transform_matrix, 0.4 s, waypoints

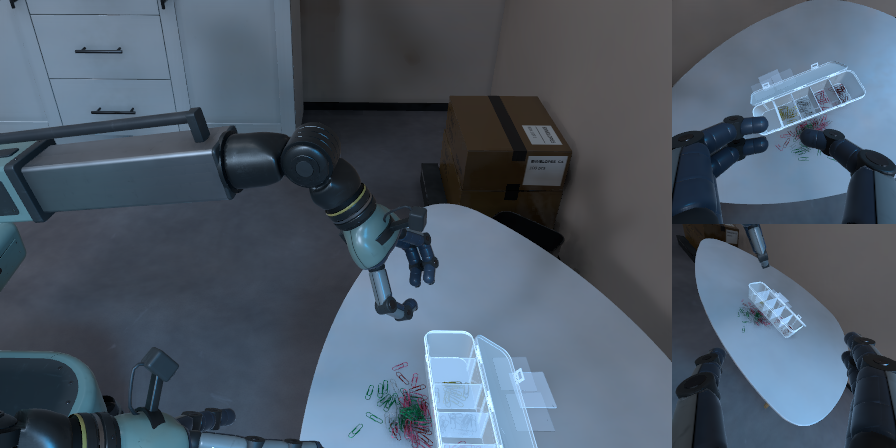R 662 -220 646, 75 43 -50, 65 -63 43, 126, tips 0 -75 146, 12 74 147, -12 74 147. L 842 23 611, 58 -10 -81, -38 -91 -15, 31, tips 0 25 130, 12 -23 130, -12 -23 131. Camera 743 -559 1144, -2 81 -58, 100 2 0
right matrix: 0.128 0.650 0.749 0.662 0.648 -0.626 0.433 -0.220 0.751 0.430 -0.502 0.646; gripper: 0.126; thumb: 0.000 -0.075 0.146; index: 0.012 0.074 0.147; middle: -0.012 0.074 0.147
left matrix: 0.724 -0.377 0.578 0.842 -0.393 -0.914 -0.104 0.023 0.567 -0.152 -0.809 0.611; gripper: 0.031; thumb: 0.000 0.025 0.130; index: 0.012 -0.023 0.130; middle: -0.012 -0.023 0.131

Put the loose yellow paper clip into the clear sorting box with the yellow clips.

right matrix: 0.128 0.650 0.749 0.662 0.649 -0.626 0.432 -0.220 0.750 0.431 -0.502 0.646
left matrix: 0.731 -0.379 0.568 0.832 -0.394 -0.913 -0.102 0.024 0.557 -0.149 -0.817 0.620; gripper: 0.030; thumb: 0.000 0.024 0.131; middle: -0.012 -0.023 0.130
